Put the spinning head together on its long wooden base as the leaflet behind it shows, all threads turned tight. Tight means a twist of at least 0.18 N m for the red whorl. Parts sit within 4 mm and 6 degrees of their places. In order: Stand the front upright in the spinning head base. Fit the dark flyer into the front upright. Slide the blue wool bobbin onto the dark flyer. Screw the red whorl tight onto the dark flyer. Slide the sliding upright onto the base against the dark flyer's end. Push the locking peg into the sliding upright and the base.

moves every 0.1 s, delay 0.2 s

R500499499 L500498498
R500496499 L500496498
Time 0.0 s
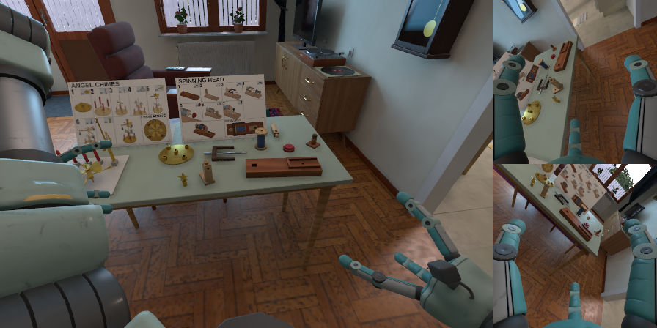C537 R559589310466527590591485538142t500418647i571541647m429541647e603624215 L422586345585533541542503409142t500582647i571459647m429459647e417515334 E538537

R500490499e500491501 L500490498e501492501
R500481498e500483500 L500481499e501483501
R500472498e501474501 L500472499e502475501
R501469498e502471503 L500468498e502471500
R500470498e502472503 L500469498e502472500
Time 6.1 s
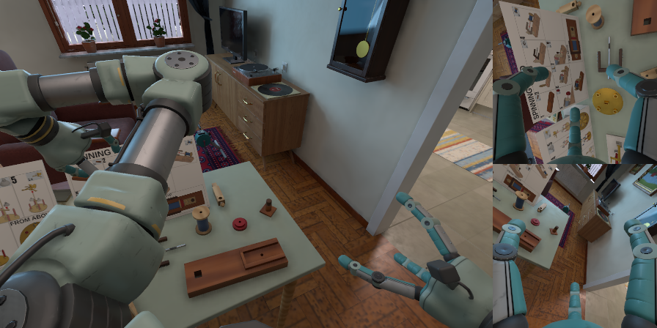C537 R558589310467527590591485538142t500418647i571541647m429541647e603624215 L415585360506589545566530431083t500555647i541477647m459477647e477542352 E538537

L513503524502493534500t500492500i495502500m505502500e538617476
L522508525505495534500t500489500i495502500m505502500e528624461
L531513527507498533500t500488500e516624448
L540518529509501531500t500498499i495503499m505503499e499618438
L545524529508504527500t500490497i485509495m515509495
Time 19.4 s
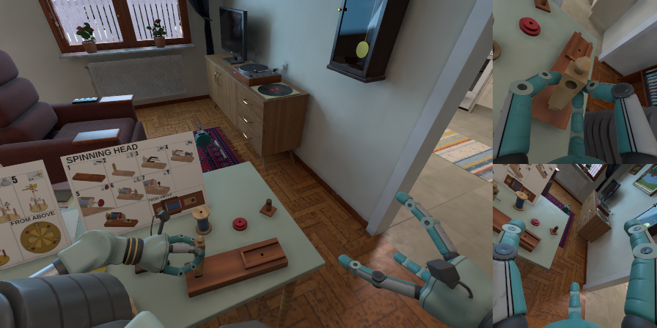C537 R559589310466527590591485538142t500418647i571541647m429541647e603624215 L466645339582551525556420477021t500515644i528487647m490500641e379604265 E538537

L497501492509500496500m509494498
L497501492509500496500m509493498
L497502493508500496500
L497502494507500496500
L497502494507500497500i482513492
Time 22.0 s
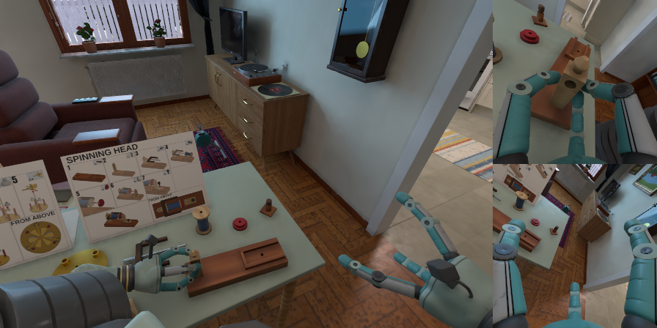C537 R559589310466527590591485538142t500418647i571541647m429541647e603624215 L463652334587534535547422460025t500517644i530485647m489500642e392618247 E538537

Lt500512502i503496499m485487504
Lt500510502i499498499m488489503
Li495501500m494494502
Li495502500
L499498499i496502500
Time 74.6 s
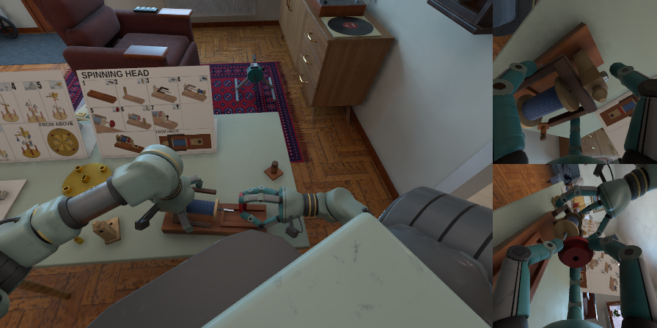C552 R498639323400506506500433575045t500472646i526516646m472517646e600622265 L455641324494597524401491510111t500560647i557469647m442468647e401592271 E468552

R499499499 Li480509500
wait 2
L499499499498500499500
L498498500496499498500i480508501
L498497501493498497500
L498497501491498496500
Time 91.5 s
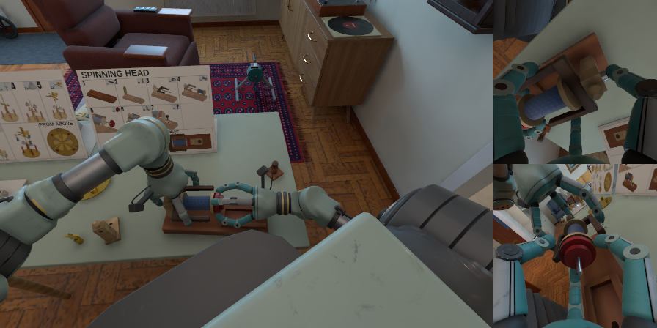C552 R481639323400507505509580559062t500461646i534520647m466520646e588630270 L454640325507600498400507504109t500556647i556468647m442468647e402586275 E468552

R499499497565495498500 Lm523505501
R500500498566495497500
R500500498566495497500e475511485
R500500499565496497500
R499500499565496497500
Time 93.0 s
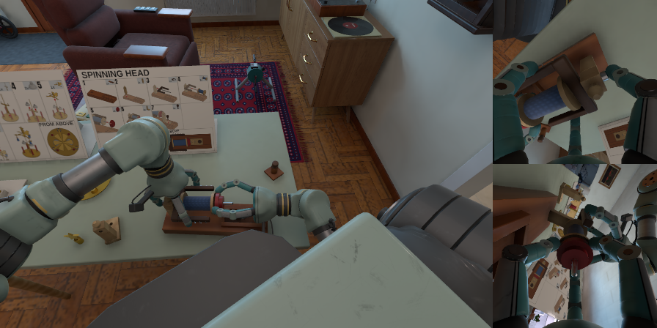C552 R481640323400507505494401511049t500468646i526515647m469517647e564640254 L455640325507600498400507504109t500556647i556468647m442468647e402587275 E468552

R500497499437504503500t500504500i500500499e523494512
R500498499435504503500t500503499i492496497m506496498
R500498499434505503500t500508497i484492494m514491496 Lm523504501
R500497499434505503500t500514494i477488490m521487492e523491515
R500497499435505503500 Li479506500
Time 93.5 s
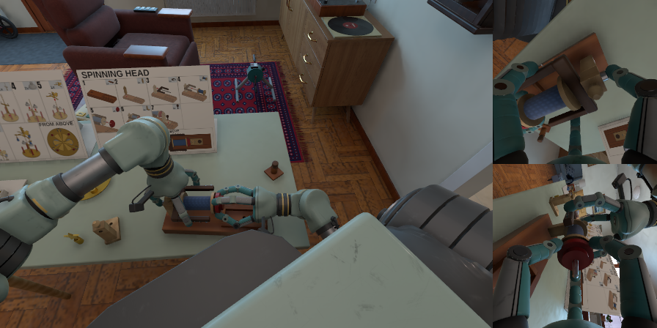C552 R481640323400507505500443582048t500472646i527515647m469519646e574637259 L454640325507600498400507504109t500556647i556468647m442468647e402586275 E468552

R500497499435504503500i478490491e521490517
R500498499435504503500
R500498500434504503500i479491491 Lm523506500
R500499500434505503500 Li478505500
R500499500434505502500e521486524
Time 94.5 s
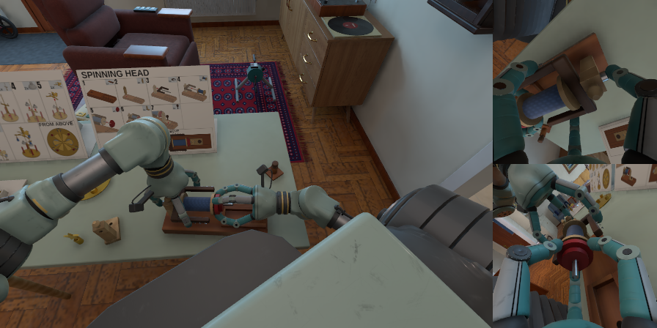C552 R481639324400507505507599513045t500473646i526514646m470518646e594625277 L454640325506600498400507504109t500556647i558468647m443467647e402586275 E468552

R500499499435504503500
R500499499435504503500
R500499499449503502500 Lm521508501
R501499499470502501500 Li476503501
Ri479492491m521489492
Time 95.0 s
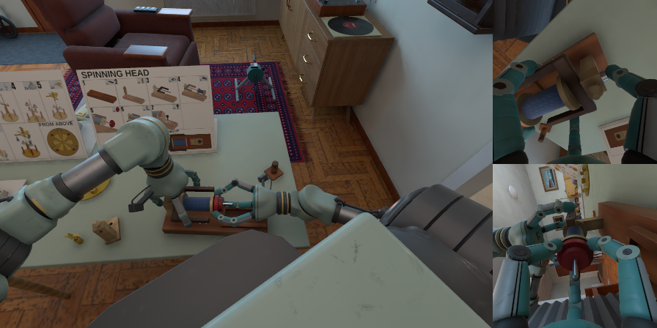C552 R481640324400507505501564423045t500473646i526514646m470518646e599617288 L454640325507600498400507504109t500556647i558468647m444467647e402586275 E468552

Li476503500
hold
Rt500512495i480492492m519490493
Rt500506498i490496497m510495497
Rt500499500i500500501m500500501
R500497498t500498500i501501500m499501500
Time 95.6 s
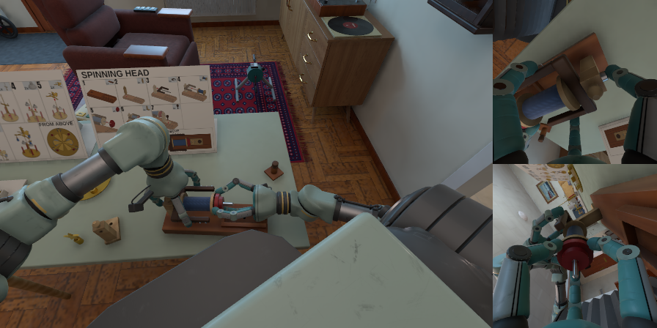C552 R481640324400507505499550413045t500473646i526514647m470518646e600617289 L454640324507600498400507504109t500556647i557468647m443467647e402586275 E468552

Rt500497500i502501499m498501500
Rt500497500i502502499m497502500
Rt500492500i506504499m494503500
Ri506505499m497501500 Lm521507501
Rm500499500
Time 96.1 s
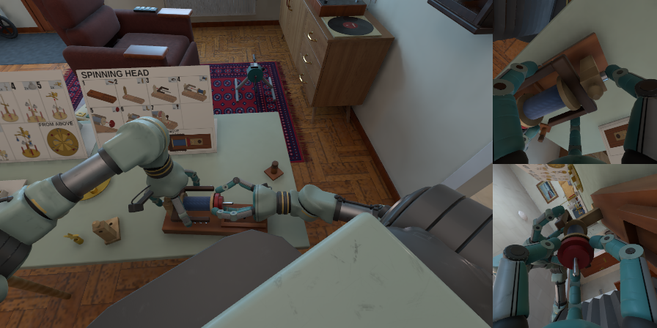C552 R481640324400507505499550414055t500467646i531516647m466520647e600616289 L454640325507600498400507504109t500556647i557467647m442468647e402587275 E468552

Rt500497500i501502500 Li477505500
hold
Rm501500500 Lm522506500
hold
R499499499514499499500 Lm522505501
R499498499536498498500
R500497498555496498500
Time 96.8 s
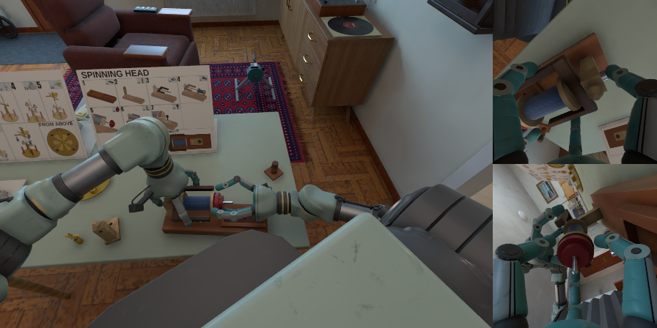C552 R481640324400507505500554416062t500461646i534520646m466520647e600617289 L454640325507600498400507504109t500556647i556467647m442468647e402586275 E468552

R500497498563496497500 Li477506501
R500498498565496497500 Lm523505501
R499498498565496497500
R500499497565495497500 Li478506500
R500498497565495497500e478520472
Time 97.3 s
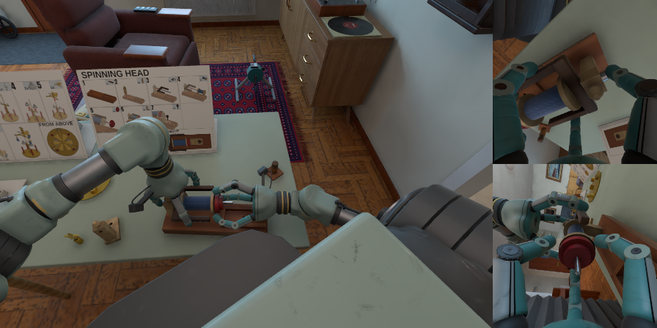C552 R481639324400507505507599492062t500461646i534520646m466520647e595624279 L454640325507600498400507504109t500556647i556467647m442468647e402586275 E468552

R500499497566495497500
R500499497566496497500
R500499497565496497500 Li479506500
R499499498565495497500
R499499498565495497500e474514482
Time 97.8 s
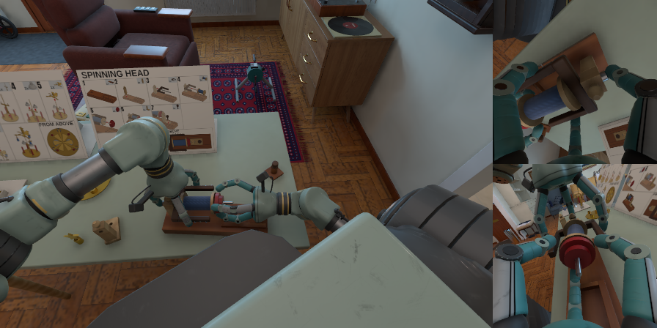C552 R481639323400507505509558581062t500461646i534520646m466520647e586632267 L454640325507600498400507504109t500556647i556467647m442468647e402587275 E468552

R499500498566495497500 Li478506500
R500500498565495497500
R500500499565495497500e474510487
R500500499565495497500 Li479506500
R500500499566495497500m501499500 Lm523504500
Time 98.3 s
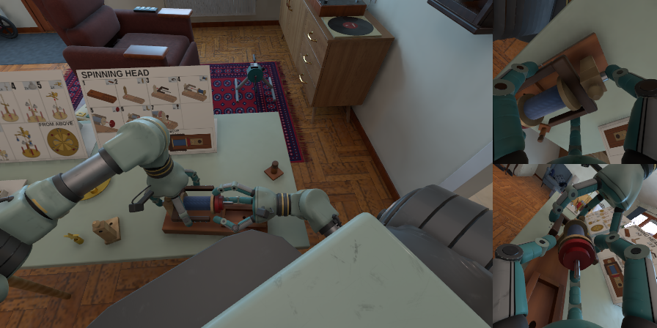C552 R481640323400507505502462593062t500461646i534520646m466520647e575637259 L454640325507600498400507504109t500556647i556467647m442468647e402587275 E468552

R500500499566495497500t500504500i496498500m504497500e475508490
R500500500566495497500
R499500499551497498500i496498500m504497500
R499499499530498499500t500504501i496498501m500501500 Lm522505501
R500499499t500504501i496498501m499501500
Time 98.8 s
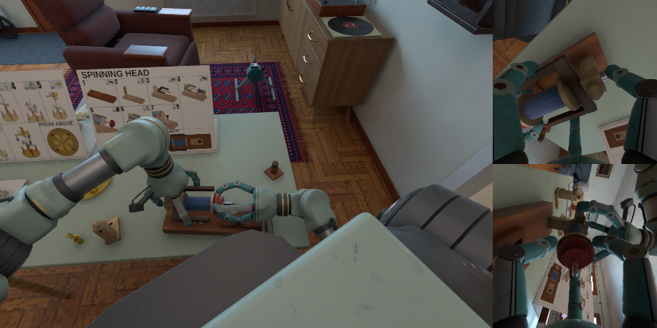C552 R481640323400507505494402520054t500465646i531518646m470517647e564640254 L455640325507600498400507504109t500556647i557468647m443467647e402586275 E468552

Rt500504500i496497500
R500499499486501501500t500505500i495497500 Lt500497501
R500498498464503501500t500505500i499499500e511497506 Li477505501
R500498498445504502500t500505500 Li476505500
R500497498437504503500t500505500i499501499
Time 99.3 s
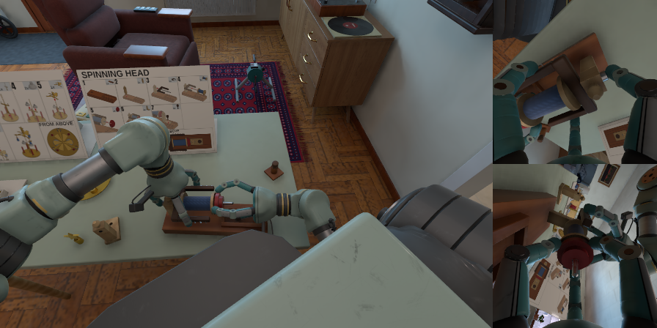C552 R481640323400507505495404527049t500471647i528515647m468519647e565640254 L454640325507600498400507504109t500557648i557468647m442467647e402586275 E468552

R500497498435505503500t500504498i491496497m506496498e523494513 Li478505500
R500497499434505503500t500509496i483492493m514491495
R500497499434505503500t500514494i477488490m521487492
R500497499435505503500m521488492e522491517
R500498499435505503500i479490491
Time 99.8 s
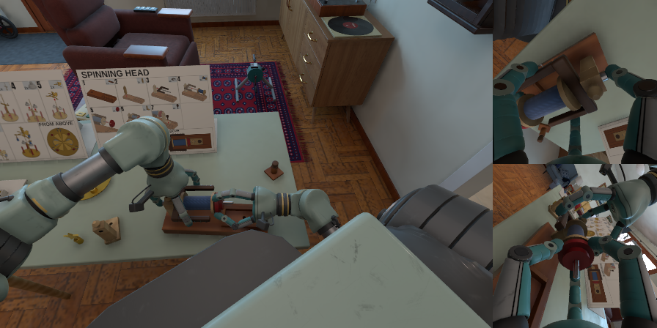C552 R481639323400507505503471596045t500473646i526514646m469518646e576636260 L455640325506600498400507504109t500556648i556467647m442467647e402586275 E468552

R500498500435505503500t500514494
R500498500434504503500e521487521
R500498500434504503500
R500499500435505503500
R501499500435505503500 Lm523506501
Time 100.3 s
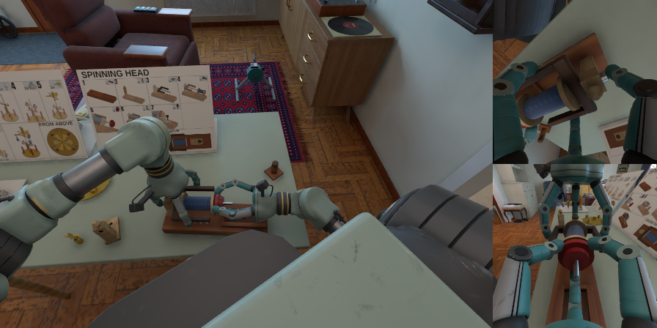C552 R481639323400507505508566575045t500474646i526513646m470518646e586631268 L454640325506600498400506504109t500556648i557468647m442467647e402587275 E468552

R501499500435505503500
R500499500435504502500i478491492
R500500500434504502500
R500500499434505503500 Lm523507501
R501500499435505503500 Li477504501
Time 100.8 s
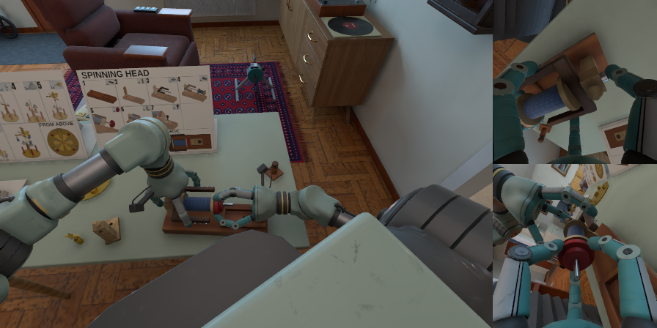C552 R481639324400507505506598483045t500474646i526514647m470518646e595623280 L454640325506600498400507504109t500556648i557468647m443466647e402587275 E468552

R501500498435505503500
R500499498449503502500 Li476503500m522508500
R500499498471502501500
Ri478492491
Lm521508501
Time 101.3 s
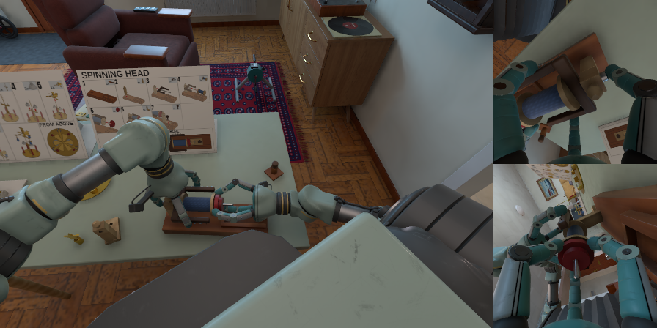C552 R481640324400507505499552415045t500474646i526514647m470518646e599617289 L454640324507600498400507504109t500556648i558468647m443466647e402587275 E468552

hold
Rt500513495i479491491m520489493
Rt500506498i489496497m510495498 Li475502500
Rt500499500i500500501m500500501 Lm522509500
R500498499500500500500t500498500i501501500m499501500
Rt500498500i502501500m498501500 Lm521508500
Rt500497499i503502499m497502499 Lm521508501
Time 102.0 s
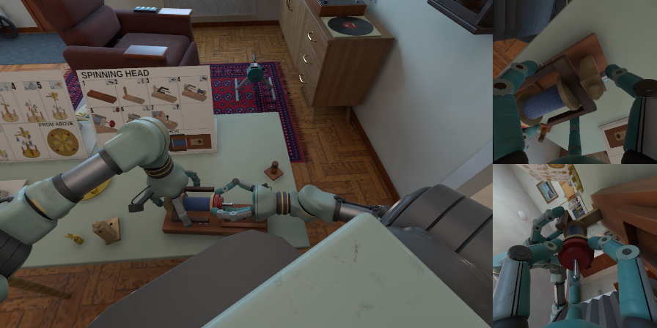C552 R481640324400507505499551414048t500472646i528514648m468518647e600617289 L454640324507600498400507505109t500556648i557468647m443467647e402587275 E468552

Rt500491500i507505499m494504500 Lm521507501
Rt500489500i506506499m496502500
Ri504504499m499500500 Li477505501
Rt500497500m502498500 Lm523505501
Ri499500500
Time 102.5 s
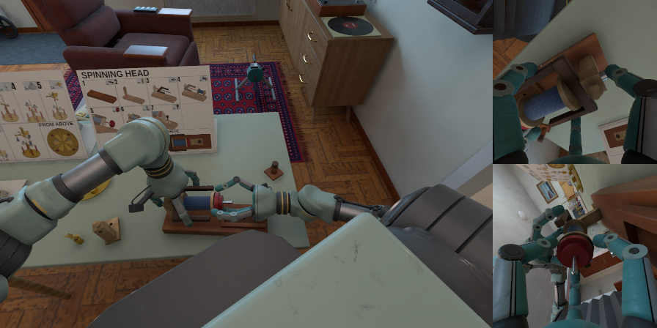C552 R481640324400507505499551414065t500461646i535520647m464521646e599617289 L454640325507600498400507504109t500556648i556466647m441468647e402587275 E468552

Rm502499500 Li478506500
hold
R500498498514499499500
R499498498536497498500e494512486 Li478506500
R499497498555496498500
R500497498563496498500 Lm523504500
R500498498565496497500
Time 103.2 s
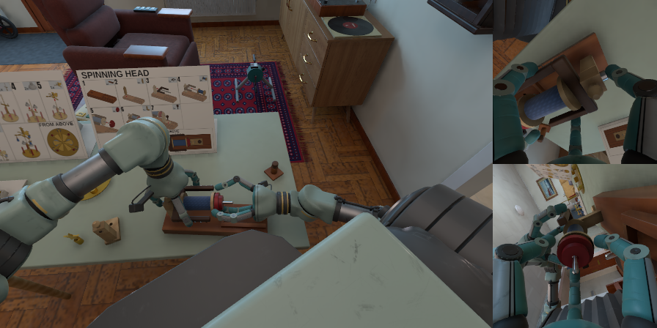C552 R481640324400507505502571430062t500461646i534520647m466520646e598620285 L454640325507600498400507504109t500556648i556467647m442468647e402587275 E468552

R500498498565496497500 Li478507500
R499499498565495497500 Lt500497499
R500498498565495497500
R500499497565496497500 Lm523504501
R500499497565496497500
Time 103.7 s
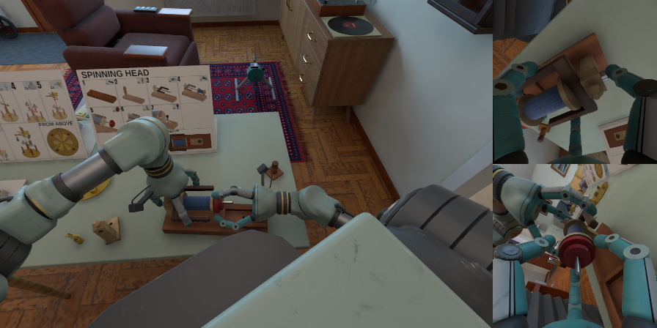C552 R481639324400507505508597523062t500461646i534520647m466520646e591628273 L454640325507600498400507504109t500557648i556468647m442468647e402586275 E468552

R499499497565496497500
R499499498566495497500e474514480
R500499498566495497500
R500500498565495497500 Li478506500
R500500498565495497500e475511485
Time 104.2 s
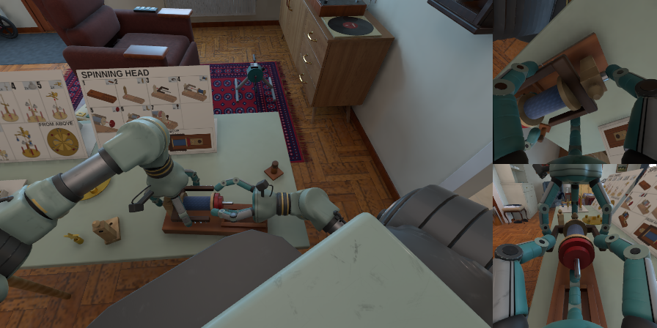C552 R481639323400507505507531595062t500461646i534520647m466520646e581634263 L454640325507600498400507504109t500557647i556468647m442468647e402586275 E468552

R500500498565495497500
R500500499566495497500
R500500499566495497500e474509490
R500500500565496497500t500504500i496497500m504498500
R499500499565496497500
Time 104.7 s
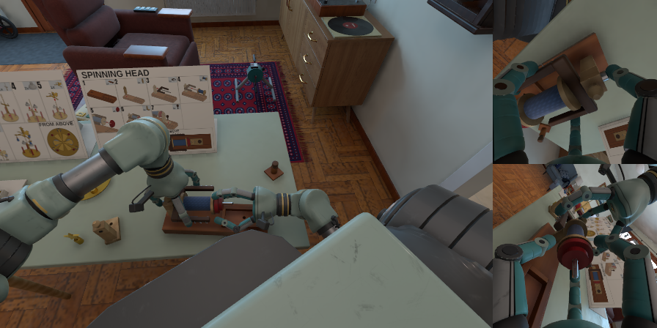C552 R481640323400507505499436577062t500461646i534520647m466520646e570638256 L454640325507600498400507504109t500557647i557468647m442468647e402587275 E468552

R499500499551496498500t500504500i496497500m504498500
R500499499530497499500t500504500i496498500m504498500 Lm524504500
Rt500504500i496498500m504498500
Rt500504500i496498500m504498500
R500499498486501500500t500504500i496498500m500500501e501500501 Lm523505500
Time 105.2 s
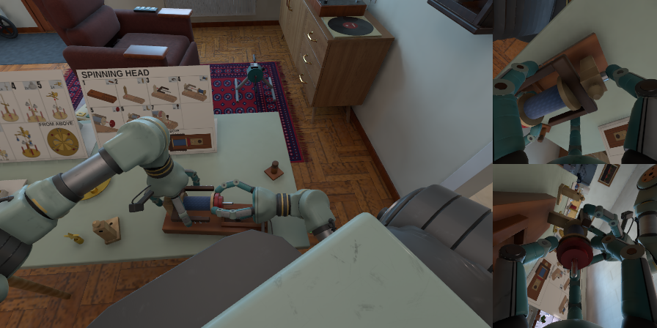C552 R481640323400507505494401512052t500466646i529516647m470517647e564640254 L455640325507600498400507504109t500557647i557468647m443467647e402586275 E468552

R499498498464503501500t500504501i500501500m499500500 Li477505500
R499498498446504502500t500503499i494497498m507496498
R500497498437505503500t500510496i483492493m519488492e522494511 Lm522505501
R500497498435505503500t500518492i473486487m528483486
R500498498435505503500t500520492i472486486m529482485
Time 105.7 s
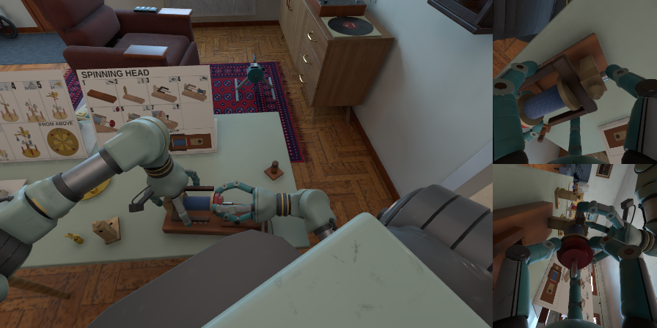C552 R481640323400507505496415553048t500470646i528515647m471518647e569639256 L455640325507600498400507504109t500557647i557468647m443467647e403586275 E468552

R500498499435504503500t500519492i473488486m529483485e522492515 Lm523506500
R500498499435504503500i473489487
R500497500434505503500
R500498499434505503500m528483486e523489518
R500498499435505503500 Lm522505501
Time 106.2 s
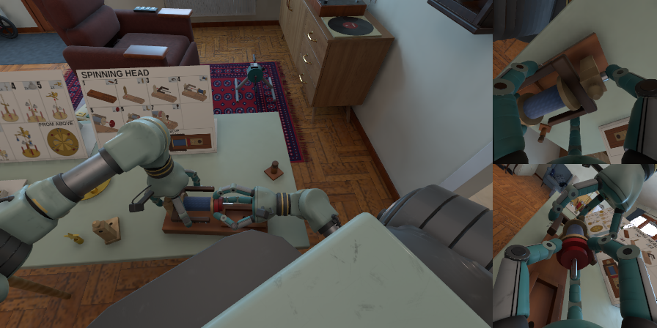C552 R481639323400507505505500600044t500472645i526513646m472517646e579635262 L455640325507600498400507504109t500557647i557468647m443467647e402587275 E468552

R500498500435504503500 Lm522506501
R500498500435504503500e521486524 Li476504500m523506500
R501498500435505503500i472490487
R501498500449504502500
R500498499471502501500 Lm522507501
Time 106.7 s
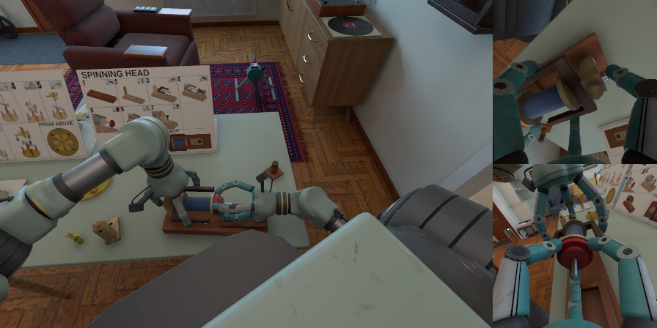C552 R481639324400507505508585552044t500472645i526513646m471517646e590629272 L454640325507600498400507504109t500557647i558468647m443467647e402586275 E468552

R500499499489501500500 Lm521507501
hold
hold
R500498498498500500500t500517493i472491487 Li476503500
R500498499489501501500
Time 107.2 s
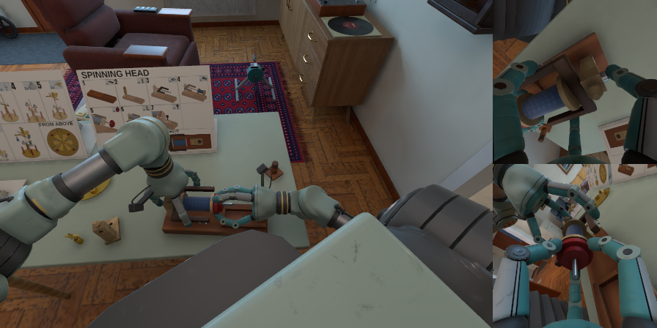C552 R481639324400507505508598519044t500472645i525514646m471517646e592627275 L454640325507600498400507504109t500556647i557468647m443467647e402587275 E468552

R500498499478502501500 Lm522508500
R500499499470502502500e506494510
R500499499468502501500
R500499499467503502500 Li476502500m521508501
R501499499467503501500i471492487
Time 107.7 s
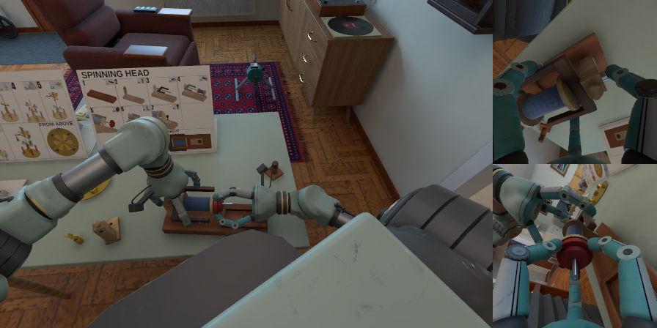C552 R481639324400507505507599492044t500472645i525514646m471517646e594624279 L454640325507600498400507505109t500556647i557468647m443467647e402587275 E468552

R501499499467503501500 Lt501497500
R500499499468502501500
R500499499468503502500 Lt501497500
R500499499469503501500 Lt501497500
R501499499478502501500
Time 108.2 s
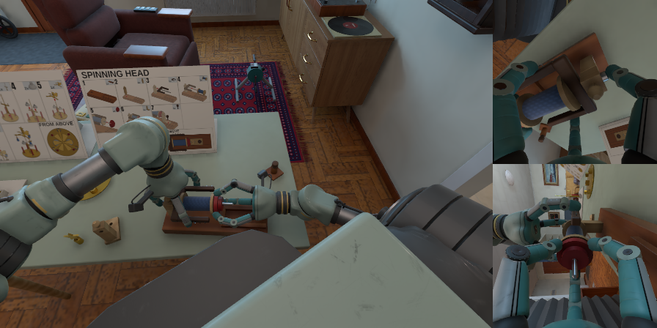C552 R481640324400507505503583444044t500472645i525514646m471517646e598620285 L454640325507600498400507505109t500556647i557468647m443467647e402586275 E468552

hold
hold
R500498498i469494486m526480486
hold
Rt500512496i477492491m521484491
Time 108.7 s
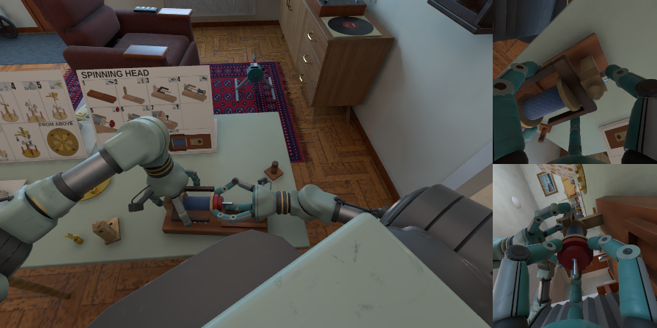C552 R481640324400507505501568426044t500472645i526513646m472518646e598619287 L454640324507600497400507505109t500556647i556468647m442467647e402586275 E468552

Rt500504499i491498498m507495498
R501498499t500499500i501500500m500501500
Rt500498500i501502500m498501500
Rt500497500i502502500m497502500
Rt500496500i502503500m496502500
Rt500493500i506506499m494502500
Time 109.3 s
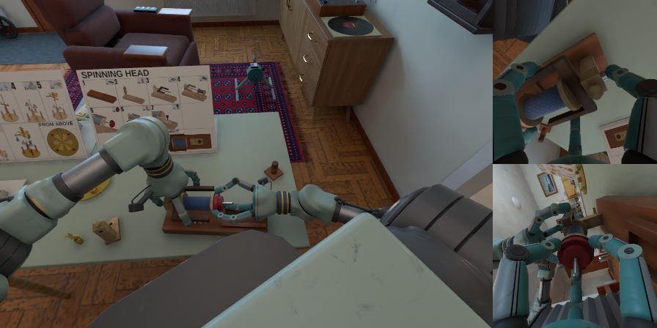C552 R481640324400507505501567426050t500469646i530514647m471520647e599619286 L454640325507600498400507504109t500556647i556468647m442468647e402586275 E468552

Rt500493500i505507499m496500500 Li477504501
Rt500494501i504505500 Lm522506501
Ri501501500m499499500 Li477505501
Li478505500m523505501
R501499498i499499500
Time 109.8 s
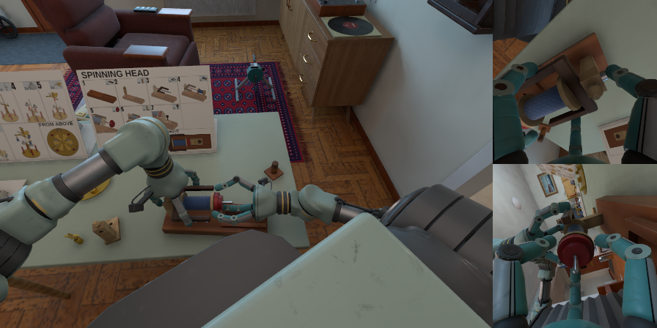C552 R481640324400507505501567426064t500460647i535520647m466520647e599619286 L454640325507600498400507504109t500556647i556467647m441468647e402587275 E468552

R502499498
R503498498
R505498499 Li478506500
R510498499
R515498498
R522497498 Lm523504501
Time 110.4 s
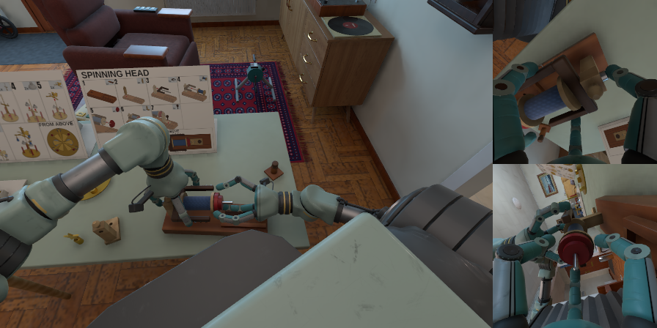C552 R483639324400507505501567426064t500460647i535520647m466520647e600618285 L454640325507600498400507504109t500557647i556467647m441468647e402587275 E468552

R526496497
R525497497 L500499499500500502500i479506500
R521497497500500500500e508496486 L500499499501500505500
R513498498e503500490 L501500499501500507500
L501500498500500508500m523505500
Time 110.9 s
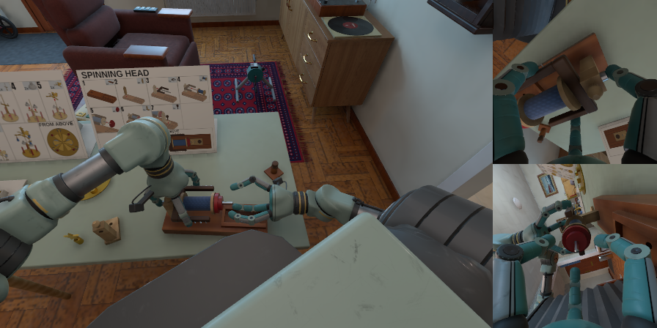C552 R493639323400507505501567426064t500460647i535520647m466520647e606614280 L454640325504600498400504504109t500556647i556468647m442468647e403586275 E468552

L501500498500500508500
L500500499500500507500
L500500499501500505500
Lm523505501
L499499499500500501500
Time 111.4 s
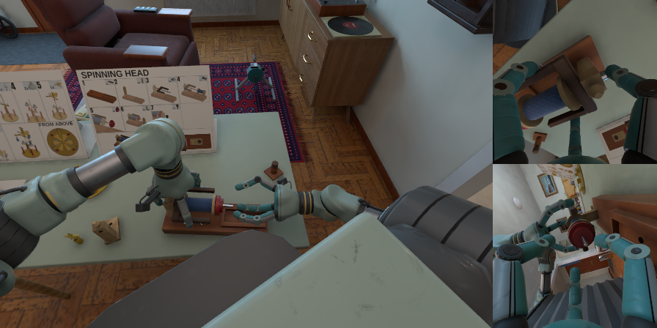C552 R495639323400507505501567426064t500460647i535520647m466520647e606614278 L455641325493600499400493504109t500556647i557467647m442467647e406583279 E468552

hold
hold
hold
hold
hold
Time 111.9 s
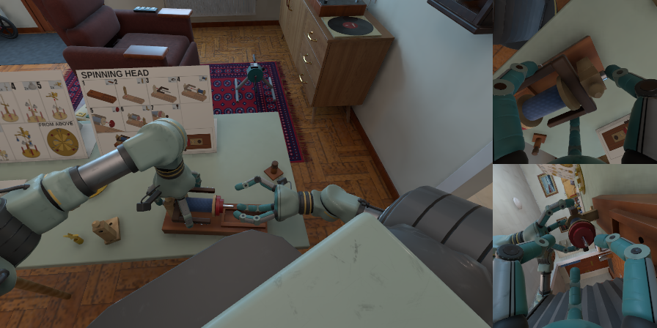C552 R495639324400507505501567426064t500460647i535520647m466520647e606614278 L455641325493600499400493504109t500556647i557467647m443467647e406583279 E468552

Li480508501m520508501
Lt500499500i490503501m510503501
L499499498t500501500i500499500m500499500
Lt500502500i501499500m499499500
Lt500503500i502498500m498498500
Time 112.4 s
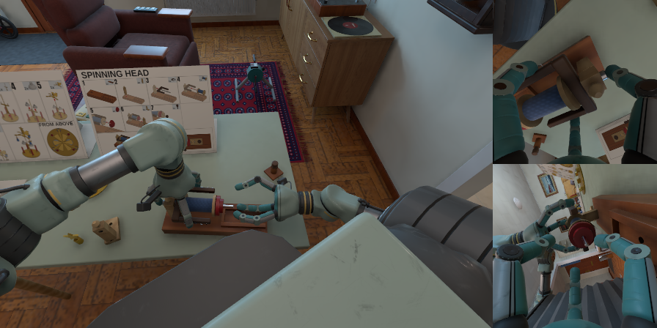C552 R495639324400507505501567426064t500460647i535520647m466520647e606614278 L454641325493600499400493504110t500556647i558467647m442467646e406583279 E468552

Lt500504500i503498500m497498500
Lt500512500i508495500m493496500
Lt500512500m493496500
Lt500512500i504498500m496498500
Lt500508499
